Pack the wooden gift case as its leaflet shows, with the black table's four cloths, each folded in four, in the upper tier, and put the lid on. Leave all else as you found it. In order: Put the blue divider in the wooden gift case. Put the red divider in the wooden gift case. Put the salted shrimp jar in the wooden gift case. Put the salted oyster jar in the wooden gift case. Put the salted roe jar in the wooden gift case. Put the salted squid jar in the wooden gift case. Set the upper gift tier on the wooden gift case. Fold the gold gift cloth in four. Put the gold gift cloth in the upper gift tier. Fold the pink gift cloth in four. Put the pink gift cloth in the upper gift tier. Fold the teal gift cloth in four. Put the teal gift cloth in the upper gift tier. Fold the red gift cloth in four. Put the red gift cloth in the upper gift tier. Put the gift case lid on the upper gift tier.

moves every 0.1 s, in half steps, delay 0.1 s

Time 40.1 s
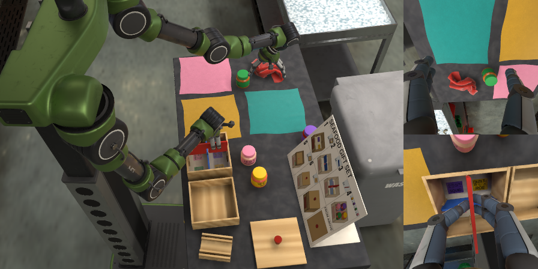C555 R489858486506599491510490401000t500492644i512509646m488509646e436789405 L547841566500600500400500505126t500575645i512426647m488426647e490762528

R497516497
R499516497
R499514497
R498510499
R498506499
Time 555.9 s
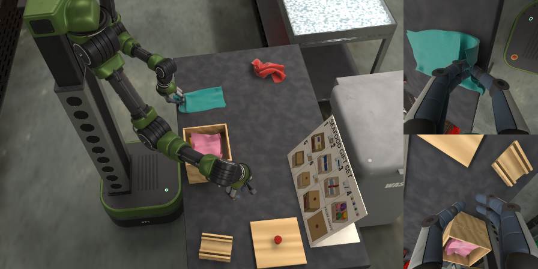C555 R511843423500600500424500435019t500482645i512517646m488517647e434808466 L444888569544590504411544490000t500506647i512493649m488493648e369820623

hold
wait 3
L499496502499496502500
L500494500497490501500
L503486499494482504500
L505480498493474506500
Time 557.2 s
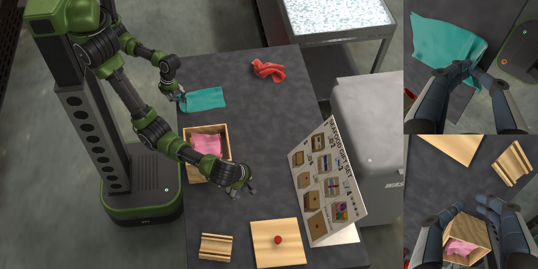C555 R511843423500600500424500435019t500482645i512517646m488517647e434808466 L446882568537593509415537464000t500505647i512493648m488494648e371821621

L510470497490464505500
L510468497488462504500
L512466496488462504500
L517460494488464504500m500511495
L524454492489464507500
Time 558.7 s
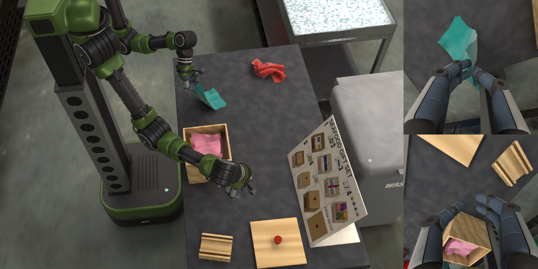C555 R511843423500600500424500435019t500482645i512517646m488517647e434808466 L464850560517598505466511407000t500505647i512493648m488494648e387823609

L540430468491472501500
L539430463491472501500
L539430463493472502500
L538430461493474502500
L536430460494474500500
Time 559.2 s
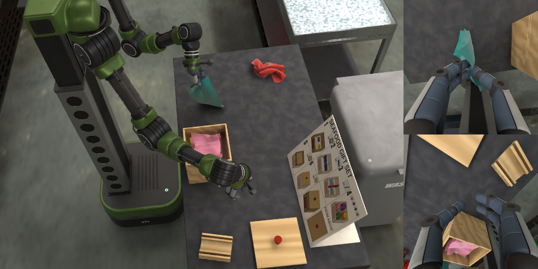C555 R511843423500600500424500435019t500482645i512517646m488517647e434808466 L473835552514599502486504401000t500505647i512493648m488494648e399822603

L532430459494476500500
L525430454494480500500
L517432449495486502500
L507434445
L499436440499498504500
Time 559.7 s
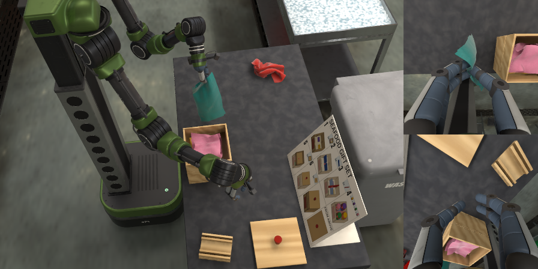C555 R511843423500600500424500435019t500482645i512517646m488517647e434808467 L479820542513599500501500400000t500505647i512493648m488494648e411818595

L493438438499500504500
L492438435500502506500
L494438436500502506500
L494440436499502508500
L492448435498504510500
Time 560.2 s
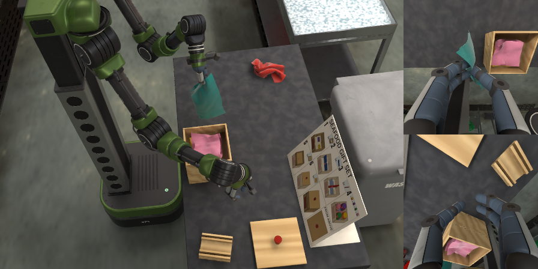C555 R511843423500600500424500435019t500482645i512517646m488517647e434808467 L478807528509600501501500400000t500505647i512493648m488494648e421812584

L491456437498506512500
L491470450500506513500
L492480465498504510500
L494490481500504506500
hold
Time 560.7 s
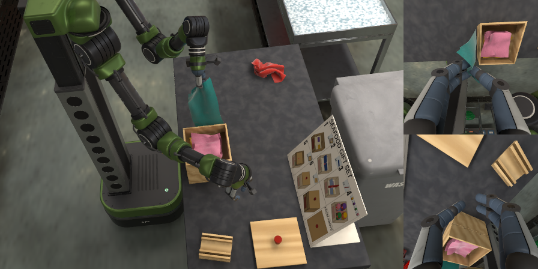C555 R511843423500600500424500435019t500482645i512517646m488517647e434808467 L477800517501600500498500400000t500505647i512493648m488494648e428805574

hold
hold
hold
hold
R497498501
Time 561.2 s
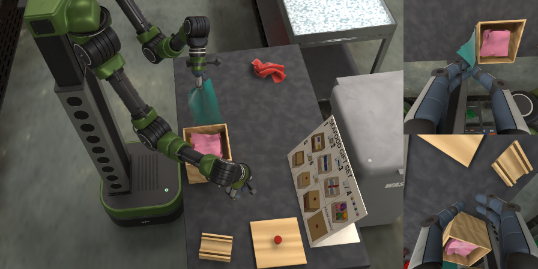C555 R511843423500600500424500435019t500482645i512517646m488517647e434808467 L476800516500600500496500400000t500505647i512493648m488494648e429804574

hold
hold
hold
hold
hold
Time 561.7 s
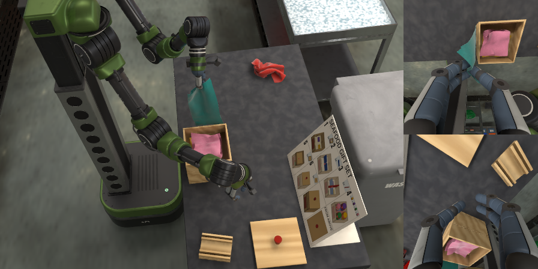C555 R511843423500600500424500435019t500482645i512517646m488517647e434808467 L476800516500600500496500400000t500505647i512493648m488494648e429804574

hold
hold
hold
hold
hold
hold
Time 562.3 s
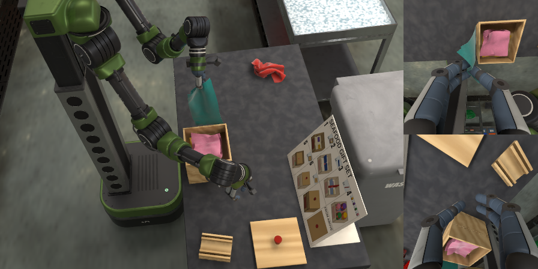C555 R511843423500600500424500435019t500482645i512517646m488517647e434808467 L476800516500600500496500400000t500505647i512493648m488494648e429804574

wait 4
L497500497
L493500489
L489500477
L487498465
L486498457
L488500451500498500500
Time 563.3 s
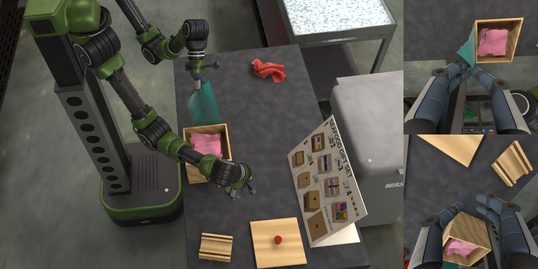C555 R511843423500600500424500435019t500482645i512517646m488517647e434808467 L475800512500600500496500400000t500505647i512493648m488494648e428803572

L493502449
L496504447
L500506449498496499500
L502510449
L503516452499496497500
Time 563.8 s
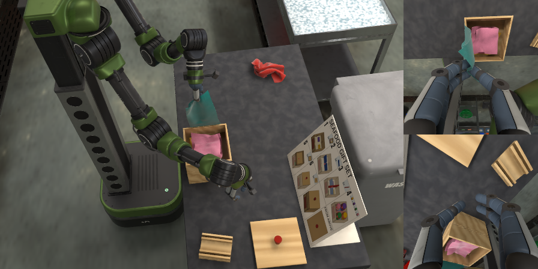C555 R511843423500600500424500435019t500482645i512517646m488517647e434808467 L474801500499600500498500400000t500505647i512493648m488494648e428800566

L505520453501496498500
L504526455498494499500
L505530457498494499500
L504532461498494499500
L505534463500494500500
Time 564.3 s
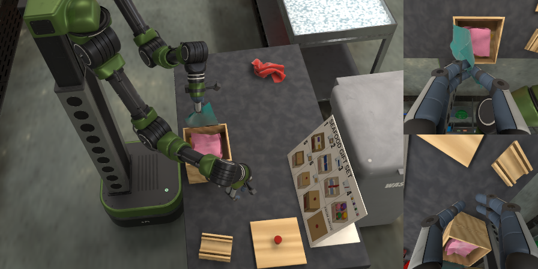C555 R511843423500600500424500435019t500482645i512517646m488517647e434808467 L476807490500600500502500400000t500505647i512493648m488494648e427798562

L505536463500494500500
L505538463498494499500
L502540465499494497500
L504540465
L504540465498496499500
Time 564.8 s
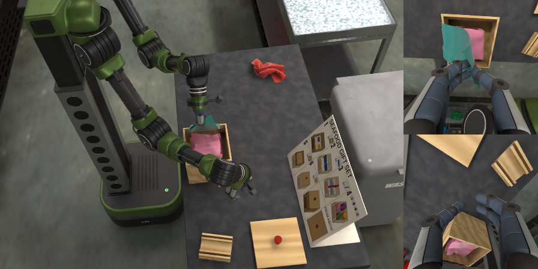C555 R511843423500600500424500435019t500482645i512517646m488517647e434808467 L477815482500600500506500400000t500505647i512493648m488494648e427797560

L504538465498496499500
L504540465498496499500
L504538465500496500500
L504538465500496500500
L505536463
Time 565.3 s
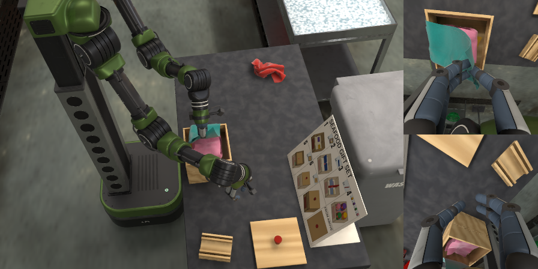C555 R511843423500600500424500435019t500482645i512517646m488517647e434808467 L478824474499600500509500400000t500505647i512493648m488494648e426795557

L504534461499496497500
L504528459
L503524456
L506520455
L506514455
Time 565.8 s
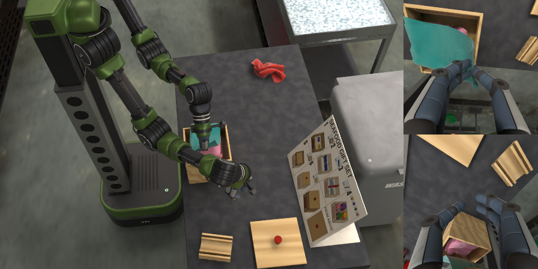C555 R511843423500600500424500435019t500482645i512517646m488517647e434808467 L479830466500600501511501401000t500505647i512493648m488494648e427790552

L506508460
L504502465
L502498471
L501494479
L500494487
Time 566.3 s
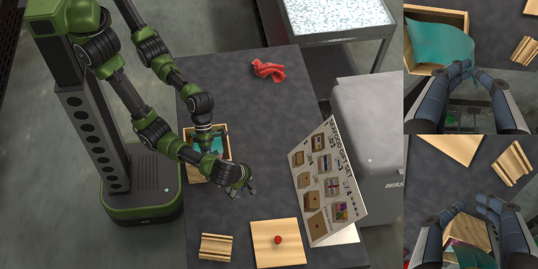C555 R511843423500600500424500435019t500482645i512517646m488517647e434808467 L481832456500600501511500401000t500505647i512493648m488494648e430781546

L500496496
hold
hold
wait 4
L496496505
hold
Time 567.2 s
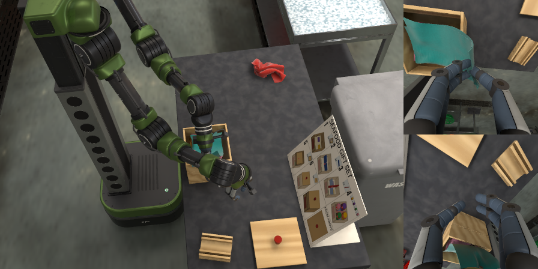C555 R511843423500600500424500435019t500482645i512517646m488517647e434808467 L481832455500600500511500401000t500505647i512493648m488494648e430779544

hold
hold
L498498499
L497498497
L499496491
L500496489
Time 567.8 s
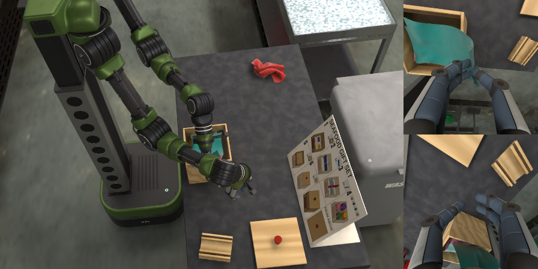C555 R511843423500600500424500435019t500482645i512517646m488517647e434808467 L481832454500600500511500401000t500505647i512493648m488494648e430779544

L502496490
L501496492
L499496502
L497498514
L493498530
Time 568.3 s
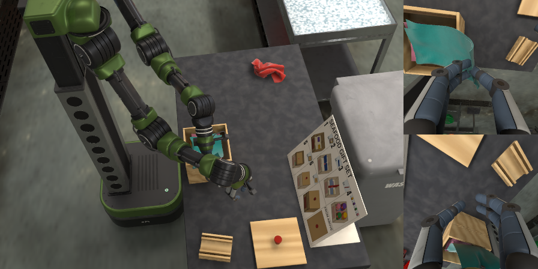C555 R511843423500600500424500435019t500482645i512517646m488517647e434808467 L482832452500600500511500401000t500505647i512493648m488494648e431775542

L494500540
L493502548
L492504550
L492506550
L492508550
